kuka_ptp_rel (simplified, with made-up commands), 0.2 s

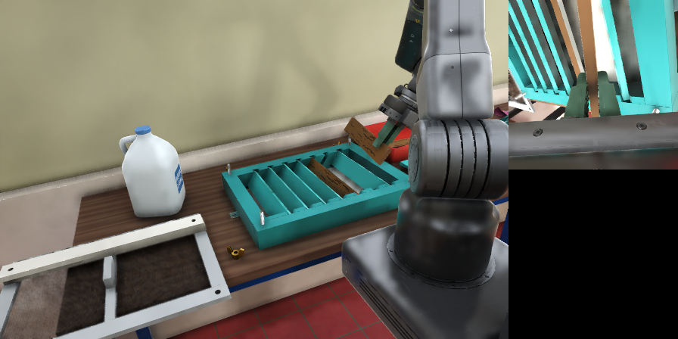R joints 32 41 94 37 63 -42, 427 -152 135, 12 56 -82, -18 -80 -57, 9. Torso joints 448. Base. Camera -301 420 533, 86 -25 -45, -33 -94 -9

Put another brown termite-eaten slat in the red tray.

PTP_REL {A1 2.10, A2 1.79, A3 -4.98, A4 3.25, A5 -1.96, A6 9.23}
GRIP(0.0)
